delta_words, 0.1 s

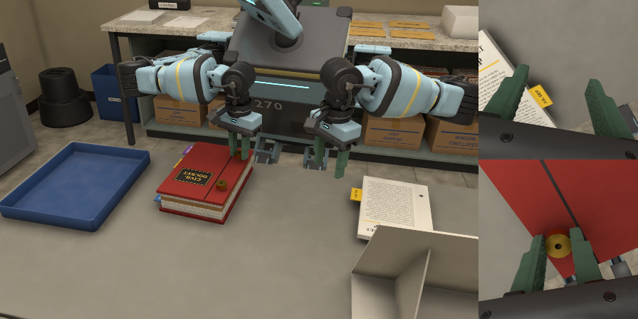R -3 546 903, 0 100 0, -82 0 57, 25. L 202 490 753, 0 100 0, -51 0 86, 60. Base. Camera 632, 0 53 85, 100 1 0

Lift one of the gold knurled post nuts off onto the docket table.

R right 1 away 1 ccw 25 close 25 L right 0 B500500500
